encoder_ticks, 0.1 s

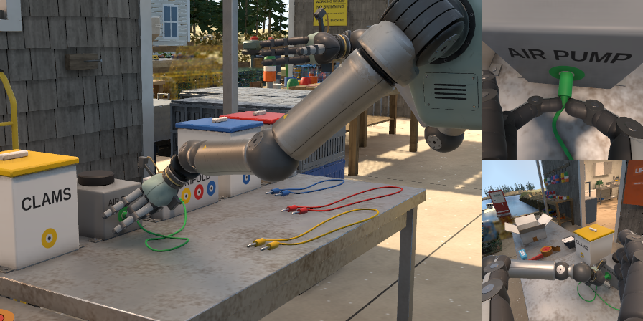R joints 23 30 4 134 -67 -3 166, 501 -61 1246, 44 89 -7, 89 -45 -5, 126, tips 0 -75 145, 23 74 147, 0 74 147, -23 74 147. L joints 44 12 -50 59 -4 -55 140, 799 141 846, 69 14 -71, 6 -99 -13, 2, tips 0 12 129, 23 -86 142, 0 -7 132, -23 -84 142. Torso joints 787. Base. Camera -322 1404 1286, 53 -83 -17, -84 -54 0
2308,2384,2099,3570,1283,2017,3938,126,0,-75,145,23,74,147,0,74,147,-23,74,147,2547,2186,1485,2720,2004,1420,3640,2,0,12,129,23,-86,142,0,-7,132,-23,-84,142,787,0,0,2048

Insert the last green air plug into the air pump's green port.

2308,2384,2099,3570,1283,2017,3938,126,0,-75,145,23,74,147,0,74,147,-23,74,147,2547,2185,1483,2717,2008,1420,3641,0,0,9,125,23,-97,134,0,-1,123,-23,-96,134,787,0,0,2048
